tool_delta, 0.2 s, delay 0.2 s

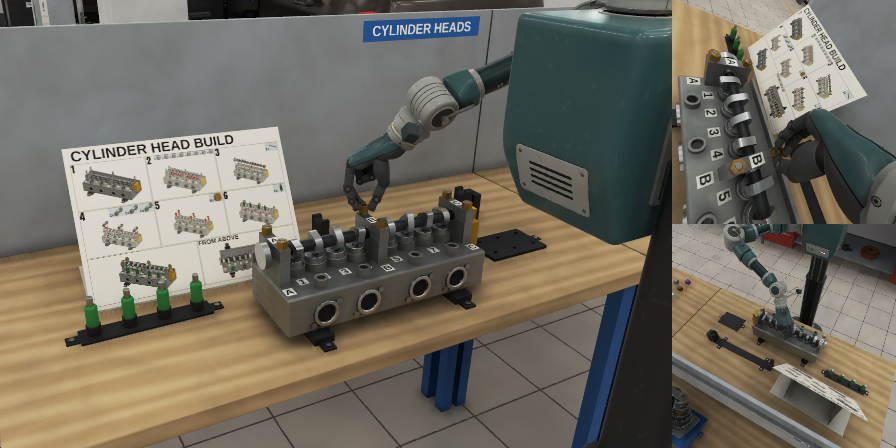R 67 460 1103, -1 100 0, -96 -1 27, 8, tips 15 35 124, 24 61 125, 6 54 126, -10 43 56, -22 42 51. Base. Camera 640, 1 42 91, 100 -3 0

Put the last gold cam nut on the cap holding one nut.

R499500501499500506492t501511496i498492497m500497498r500500500l500500500 B500500500
